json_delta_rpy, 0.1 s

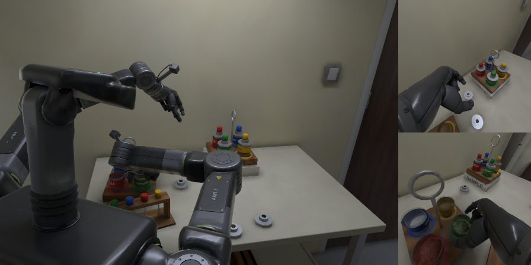R 541 141 80, 26 38 -89, 83 -56 1, 51, tips 15 2 124, 15 91 125, 6 44 74, -10 40 66, -22 40 59. L 692 55 276, 9 -46 -88, -98 -19 0, 30, tips 15 -16 125, 15 -77 125, 6 -44 74, -10 -40 66, -21 -39 60. Base. Camera -221 -315 649, 87 28 -41, 32 -95 3

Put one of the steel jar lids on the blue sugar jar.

{"right": {"position": {"x": 0.2, "y": 0.4, "z": 4.6}, "grip": 0.52}}
